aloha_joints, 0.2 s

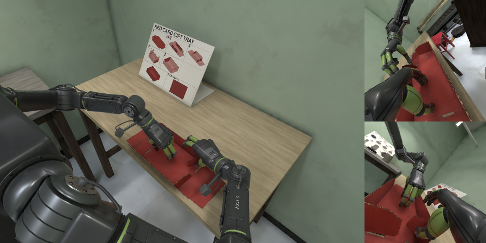R joints 32 56 -50 88 -37 48 86, 461 -172 878, 17 61 -77, 21 74 63, 65, tips 15 6 124, 24 86 125, 6 87 125, -10 40 66, -21 39 59. L joints 53 21 -72 97 61 -58 -23, 424 -60 837, 16 0 -99, -3 100 -1, 54, tips 15 -12 125, 24 -82 125, 6 -81 125, -10 -40 66, -21 -39 60. Torso joints 429. Base. Camera 36 -467 1538, 56 45 -69, 62 -78 0
[0.921, 0.360, -1.258, 1.701, 1.068, -1.020, -0.408, 0.57, 0.015, -0.012, 0.125, 0.024, -0.082, 0.125, 0.006, -0.081, 0.125, -0.010, -0.040, 0.066, -0.021, -0.039, 0.060, 0.562, 0.974, -0.868, 1.539, -0.641, 0.846, 1.508, 0.68, 0.015, 0.006, 0.124, 0.024, 0.086, 0.125, 0.006, 0.087, 0.125, -0.010, 0.040, 0.066, -0.021, 0.039, 0.059, 0.429, 0.000, 0.000, 0.000]

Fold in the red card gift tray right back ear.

[0.912, 0.352, -1.278, 1.683, 1.056, -1.026, -0.412, 0.61, 0.015, -0.012, 0.124, 0.027, -0.090, 0.125, 0.006, -0.081, 0.125, -0.010, -0.040, 0.065, -0.021, -0.039, 0.060, 0.607, 0.902, -0.900, 1.488, -0.677, 0.830, 1.526, 0.67, 0.015, 0.006, 0.124, 0.024, 0.087, 0.125, 0.006, 0.087, 0.125, -0.010, 0.040, 0.066, -0.021, 0.039, 0.059, 0.429, 0.000, 0.000, 0.000]
